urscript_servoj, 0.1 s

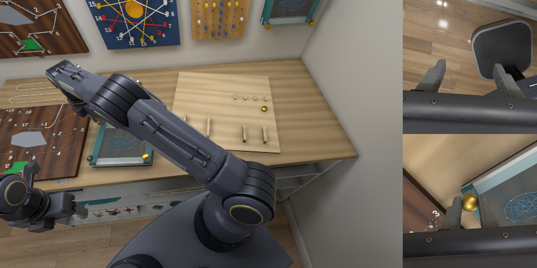R joints -33 75 -33 43 14 73 77, 622 21 71, 0 0 -100, -87 -49 0, 24. L joints -3 8 6 131 -29 47 10, 311 201 121, 0 0 -100, -35 -94 0, 72. Torso joints 511. Base. Head -36 58. Camera 28 -39 690, 43 -31 -85, -59 -81 0
servoj([-0.5763, 1.3062, -0.5706, 0.7529, 0.2358, 1.2763, 1.3504]) # right
rq_move(199) # right
servoj([-0.0516, 0.1483, 0.1039, 2.2900, -0.5039, 0.8251, 0.1658]) # left
rq_move(87) # left
set_torso([0.511])
set_base([0.000, 0.000, 0.0000])
set_head([-0.6270, 1.0155])

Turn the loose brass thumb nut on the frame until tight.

servoj([-0.5997, 1.3249, -0.6543, 0.7491, 0.3209, 1.2868, 1.8144]) # right
rq_move(255) # right
servoj([-0.0517, 0.1469, 0.1044, 2.2887, -0.5023, 0.8277, 0.1644]) # left
set_base([0.000, 0.000, -0.0001])
set_head([-0.6254, 1.0146])
